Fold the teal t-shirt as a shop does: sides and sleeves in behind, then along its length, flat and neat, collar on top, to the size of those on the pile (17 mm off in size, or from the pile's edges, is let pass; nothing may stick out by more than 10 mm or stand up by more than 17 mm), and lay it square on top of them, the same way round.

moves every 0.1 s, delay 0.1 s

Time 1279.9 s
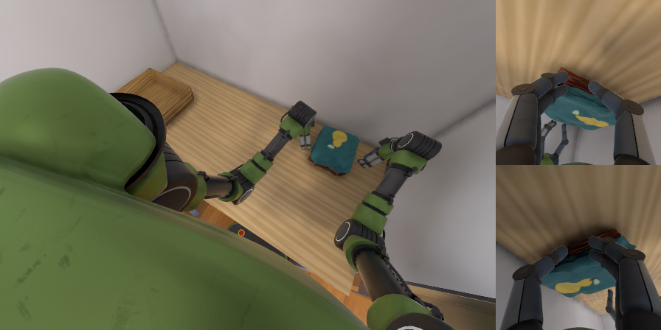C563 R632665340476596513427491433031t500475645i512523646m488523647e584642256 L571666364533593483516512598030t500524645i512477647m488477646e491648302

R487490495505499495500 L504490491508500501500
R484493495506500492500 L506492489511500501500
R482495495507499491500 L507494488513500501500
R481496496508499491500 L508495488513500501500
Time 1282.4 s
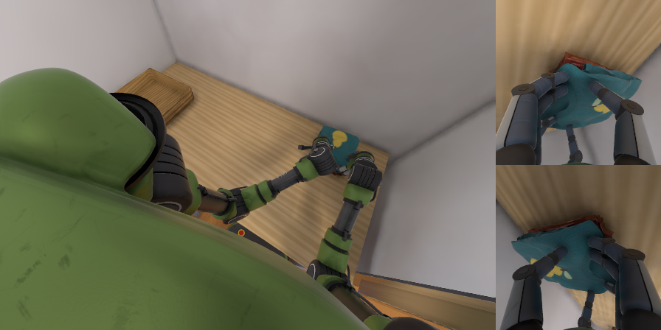C563 R611668337511590542434538435030t500475645i512523646m488523647e560656228 L582668350529590532517462591030t500524645i512477646m488477646e488653286

L499500501
R500500501 L500500502
R501500502i500501501 L500500503499500500500
R501500503499500500500 L501500503
R501500503 L501500504
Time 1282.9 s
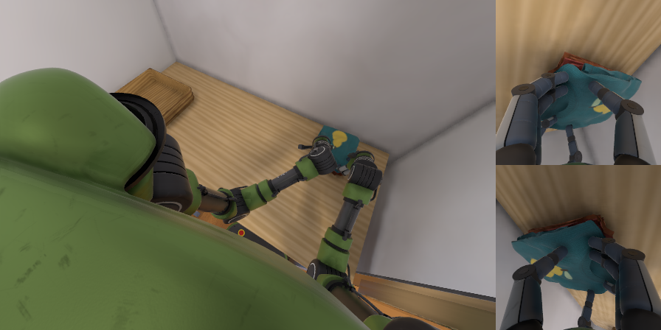C563 R611668337511590542434538435030t500475645i512523646m488523647e560656229 L582668351529591531517463591030t500524645i512477646m488477646e488653286

R501501504 L501500504499500501500i500500501
R501500504 L501500504
R501500504 L501500503
R501500504500500500500 L501500503499500500500
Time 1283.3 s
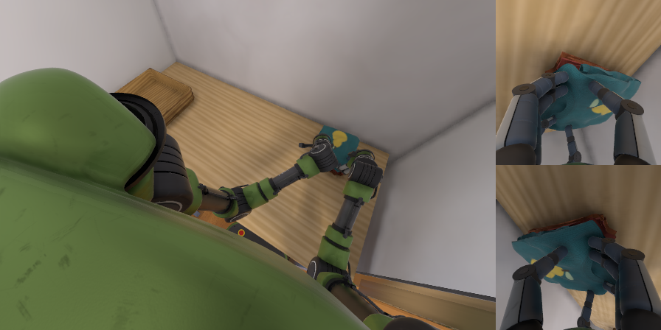C563 R611668338510591541434537434030t500475645i512523647m488523647e561656230 L583668353528591530517464592030t500524645i512477647m488477646e489652287

L501500503
hold
R500501501 Li500499500
L499500500500500500500
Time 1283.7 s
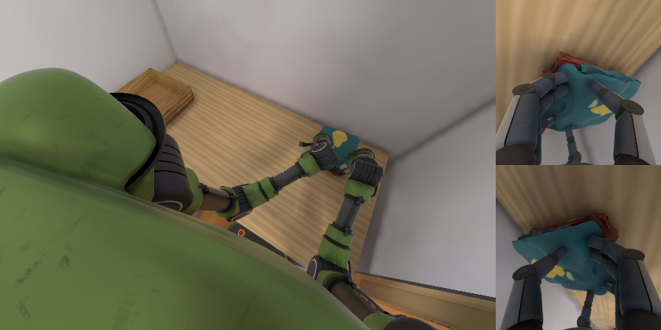C563 R612668339510591541434537434031t500475645i512523647m488523647e561655231 L583668353528591529517465592030t500524645i512477647m488477646e490652288

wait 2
R500499500 L500499501
R500498500 L500498501501500500500
R500496500501499500500 L499496501
R500494500502499500500 L499494500502500499500
R499493500502499499500 L499493499
